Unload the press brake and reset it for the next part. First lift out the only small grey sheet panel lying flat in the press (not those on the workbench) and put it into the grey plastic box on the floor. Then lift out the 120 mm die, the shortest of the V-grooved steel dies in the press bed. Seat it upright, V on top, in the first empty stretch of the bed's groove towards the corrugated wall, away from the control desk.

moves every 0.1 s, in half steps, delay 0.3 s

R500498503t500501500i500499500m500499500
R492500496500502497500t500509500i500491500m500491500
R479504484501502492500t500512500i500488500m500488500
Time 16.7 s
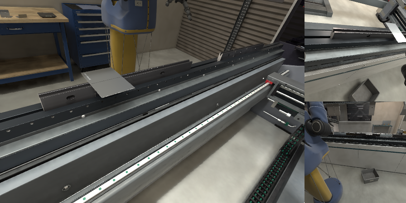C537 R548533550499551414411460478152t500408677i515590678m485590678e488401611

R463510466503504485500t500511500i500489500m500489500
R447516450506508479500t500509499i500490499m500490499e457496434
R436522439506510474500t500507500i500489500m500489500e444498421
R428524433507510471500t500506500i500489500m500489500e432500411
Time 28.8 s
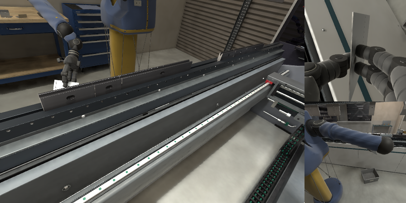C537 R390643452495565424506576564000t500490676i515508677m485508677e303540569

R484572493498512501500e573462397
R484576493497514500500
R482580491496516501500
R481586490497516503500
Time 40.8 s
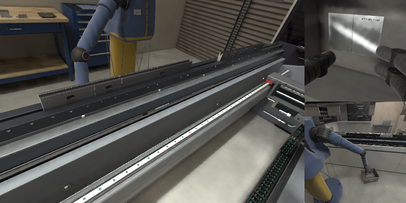C537 R385805462483593469545536582062t500457676i515542678m485542678e389619527

R500452500e508468506
R500452500e508468506
R500450500e507466505
R500454503e508470506
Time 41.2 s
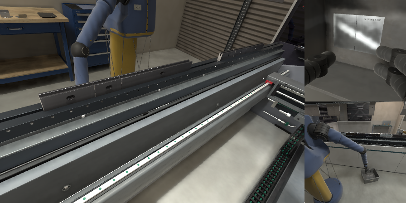C537 R385796462483593469545536582062t500457676i515542678m485542678e389610527

R500454503e508470506
R501454502e506470508
R500452500e505468506
R498454501e508470506
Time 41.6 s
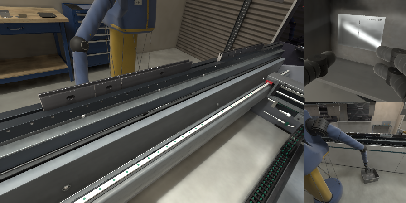C537 R385786462483593468545536582062t500457676i515542678m485542678e389601527

R500454500e508470506
R501454502e508470506
R501454502e509470508
R501460502e515476511
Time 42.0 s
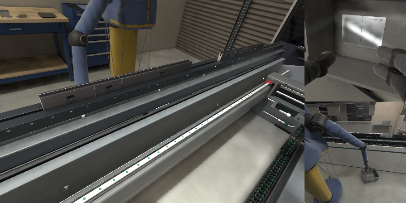C537 R385777462483593468545536582062t500457676i515542678m485542678e389592527

R500468503e517486514
R500476503e515492511
R500482500e509500508
hold
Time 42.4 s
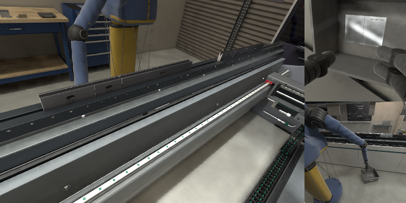C537 R385769462483593469545536582062t500457676i515542678m485542678e390585528

hold
hold
hold
R500476503495500504500t500501500i500499500m500499500
